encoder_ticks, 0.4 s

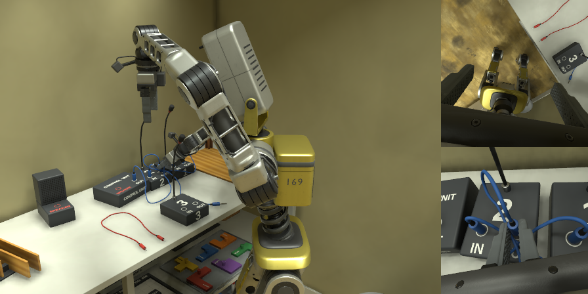R joints 56 94 -94 90 -161 14 -94, 418 -621 881, 70 -30 -64, -39 -92 0, 13. L joints 154 9 -112 74 -28 102 -121, 339 21 1322, 0 0 -100, 0 -100 0, 110. Torso joints 437. Base. Camera 121 1265 1688, 2 -93 -35, -100 -2 0
2688,3117,975,3069,212,2205,978,13,3798,2151,769,2891,1727,3207,666,110,437,0,0,2048

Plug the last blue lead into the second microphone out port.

2677,3084,957,3030,211,2193,989,0,3793,2140,769,2876,1727,3212,664,110,436,0,0,2048
